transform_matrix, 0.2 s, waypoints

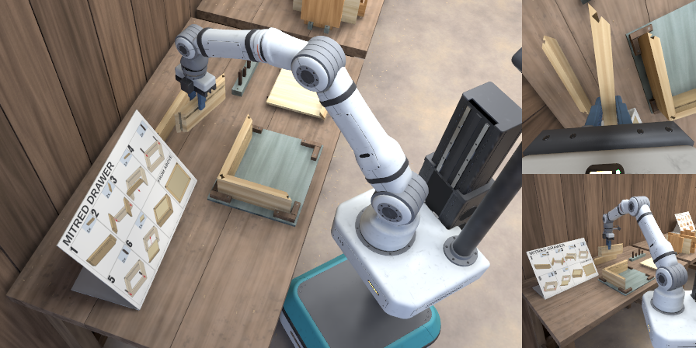R 362 -551 173, 1 0 -100, -41 91 0, 22. Base. Camera 742 461 1303, -30 -50 -81, -88 48 3
matrix: -0.913 -0.408 0.009 0.362 -0.408 0.913 0.002 -0.551 -0.009 -0.002 -1.000 0.173; gripper: 0.022
base: 0.000 0.000 0.000

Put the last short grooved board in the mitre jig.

matrix: -0.987 -0.159 0.001 0.319 -0.159 0.987 0.009 -0.526 -0.003 0.009 -1.000 0.187; gripper: 0.000
